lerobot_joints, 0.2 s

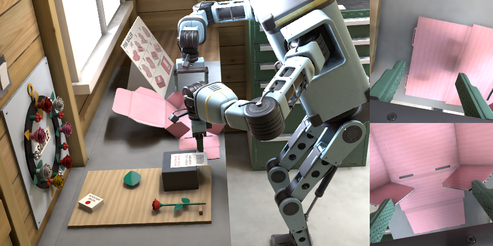R joints 104 35 -88 114 79 -89 -10, 435 -119 95, 3 0 -100, 100 0 3, 109. L joints 88 57 -79 117 74 -84 60, 426 251 40, 1 -5 -100, 0 -100 5, 72. Torso joints 426. Base. Camera 451 1675 920, 1 -88 -48, -100 3 -8
{"right_j1.pos": 104.2, "right_j2.pos": 34.5, "right_j3.pos": -88.1, "right_j4.pos": 114.4, "right_j5.pos": 78.8, "right_j6.pos": -89.5, "right_j7.pos": -10.2, "right_grip.pos": 99, "left_j1.pos": 88.1, "left_j2.pos": 56.5, "left_j3.pos": -78.5, "left_j4.pos": 117.5, "left_j5.pos": 73.6, "left_j6.pos": -84.2, "left_j7.pos": 59.6, "left_grip.pos": 65, "t1.pos": 426.1, "forward.pos": 0.0, "left.pos": 0.0, "turn_left.pos": 0.0}

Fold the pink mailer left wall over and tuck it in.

{"right_j1.pos": 103.2, "right_j2.pos": 34.7, "right_j3.pos": -89.1, "right_j4.pos": 115.3, "right_j5.pos": 76.7, "right_j6.pos": -88.7, "right_j7.pos": -9.3, "right_grip.pos": 81, "left_j1.pos": 87.6, "left_j2.pos": 56.3, "left_j3.pos": -79.6, "left_j4.pos": 116.4, "left_j5.pos": 72.7, "left_j6.pos": -82.8, "left_j7.pos": 59.2, "left_grip.pos": 65, "t1.pos": 425.3, "forward.pos": 0.0, "left.pos": 0.0, "turn_left.pos": 0.0}
